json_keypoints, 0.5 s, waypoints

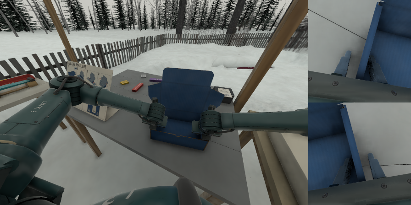R 483 -139 24, 47 -16 -87, -5 -99 16, 38. L 479 117 25, 48 16 -86, 8 -99 -14, 38. Base. Head 14 37. Camera 108 22 463, 77 20 -60, 25 -97 0
{"right": {"points": [426.8, -119.0, 127.8, 484.5, -110.1, 19.0, 481.4, -167.1, 28.1]}, "left": {"points": [421.4, 97.8, 128.4, 481.0, 88.7, 20.6, 476.2, 146.3, 28.9]}, "base": [0.0, 0.0, 0.000], "head": [0.251, 0.653]}

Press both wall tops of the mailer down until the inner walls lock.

{"right": {"points": [431.0, -127.4, 139.9, 479.9, -107.5, 28.4, 479.6, -165.1, 32.9]}, "left": {"points": [425.9, 104.7, 140.0, 476.8, 85.0, 29.2, 474.6, 143.3, 33.3]}, "base": [0.0, 0.1, 0.001]}
